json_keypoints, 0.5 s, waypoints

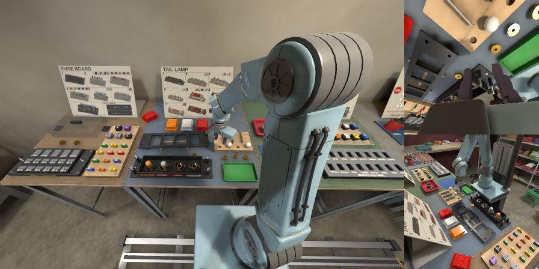R 437 123 109, -1 1 -100, -57 -82 0, 35. Base. Camera 18 186 615, 66 1 -76, 2 -100 0
{"arm": {"points": [437.9, 122.2, 228.6, 452.6, 145.5, 108.6, 421.8, 100.6, 108.5]}, "base": [0.0, 0.0, 0.000]}

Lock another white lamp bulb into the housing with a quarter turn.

{"arm": {"points": [457.9, 70.1, 207.6, 468.1, 94.8, 87.5, 445.5, 45.2, 87.7]}}
